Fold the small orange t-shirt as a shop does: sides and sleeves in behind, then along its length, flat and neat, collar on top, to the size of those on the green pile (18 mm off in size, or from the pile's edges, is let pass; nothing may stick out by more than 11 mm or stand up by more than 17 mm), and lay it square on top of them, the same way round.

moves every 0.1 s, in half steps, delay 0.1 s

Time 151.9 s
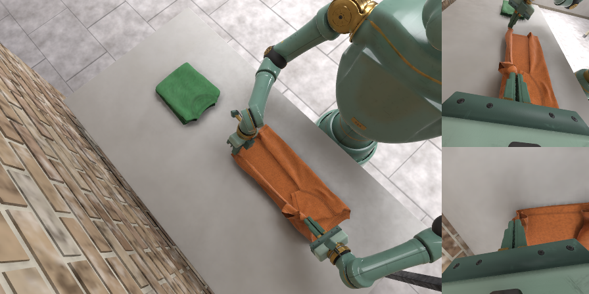C572 R494788333471592473571540558002e534751415 L556768267455552572585501553003e646730257

R510504508492500508500 L533512527496530496500
R510506508492500508500 L531514527494530498500
R510504508492500508500 L531516525494530498500
R510506508494500508500 L529522523492530498500
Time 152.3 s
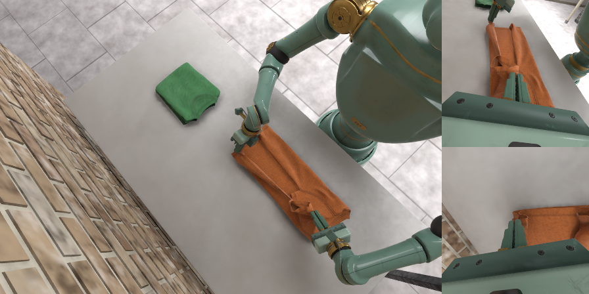C572 R496789335466589468569546556002e537752420 L563771273472555579594501533003e644729257

R510508508494500508500 L527526523490528498500
R508508506494500508500 L525530523490528498500
R508510506492500508500 L525530521490528498500
R506508504492500508500 L521532517490528500500
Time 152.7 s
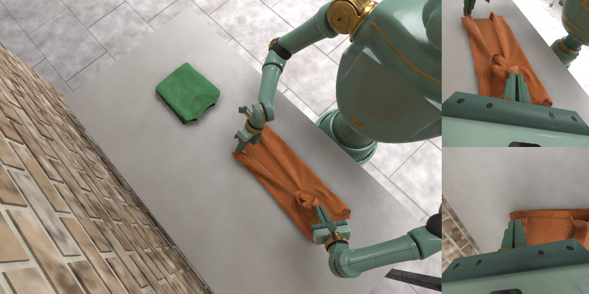C572 R498790336461585464566553554002e539752425 L568776278489560579599500513003e641729258

R506508504492500508500 L517534515490528500500
R506510504494500508500 L515536513488528499500
R504512504494500508500 L514536511486528501500
R504510504494500506500 L512536510488526501500
